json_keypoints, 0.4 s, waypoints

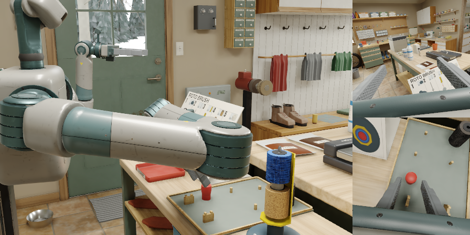R 517 -51 79, 49 16 -85, 32 -95 0, 50. L 418 523 440, 96 -28 -7, -28 -96 2, 128. Base. Camera 237 -1045 511, 20 95 -22, 98 -21 -1
{"right": {"points": [457.8, -70.5, 181.5, 505.9, -17.8, 78.7, 528.2, -84.4, 79.1]}, "left": {"points": [303.6, 556.8, 449.0, 397.5, 451.8, 442.0, 439.3, 593.8, 438.7]}, "base": [0.0, 0.0, 0.000]}

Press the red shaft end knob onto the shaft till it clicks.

{"right": {"points": [459.1, -70.5, 178.2, 507.0, -17.4, 75.6, 529.6, -83.8, 75.8]}, "left": {"points": [303.6, 556.9, 448.8, 397.4, 451.9, 442.0, 439.2, 593.9, 438.8]}, "base": [0.1, -0.2, 0.000]}
